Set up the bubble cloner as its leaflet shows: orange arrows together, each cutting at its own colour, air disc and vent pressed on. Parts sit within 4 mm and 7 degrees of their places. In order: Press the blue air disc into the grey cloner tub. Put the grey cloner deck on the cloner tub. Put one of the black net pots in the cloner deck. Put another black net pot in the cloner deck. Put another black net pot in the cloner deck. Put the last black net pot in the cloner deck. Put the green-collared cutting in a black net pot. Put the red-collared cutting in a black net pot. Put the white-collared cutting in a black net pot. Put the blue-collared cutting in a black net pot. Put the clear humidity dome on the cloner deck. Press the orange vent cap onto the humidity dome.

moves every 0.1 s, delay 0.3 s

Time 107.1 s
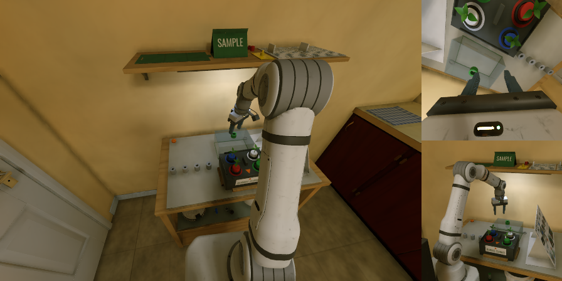C542 R536621416489598514420500440056e537526321

R506536533507518504500
R504541525508517503500
R503539514507514502500
R501531506506511502500
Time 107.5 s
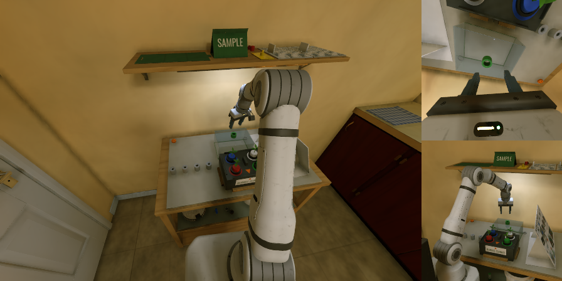C542 R539631431489596524409499459056e539534333

R500518502
R500508500502503500500
hold
R500499499500500500500
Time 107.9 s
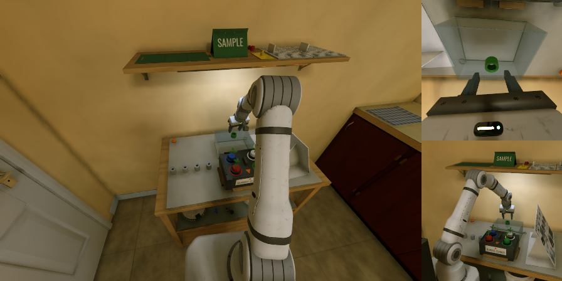C542 R540644435491594533403500474056e540538337

hold
hold
hold
R499509500500500500492
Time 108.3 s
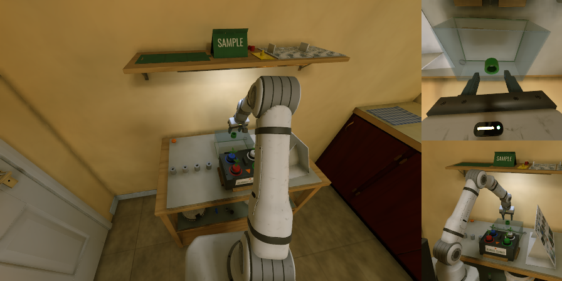C542 R540644435491594533403500474056e540538337

R499517500
R499521500
R500516500500500500492
R500509499
R500503500500500500492
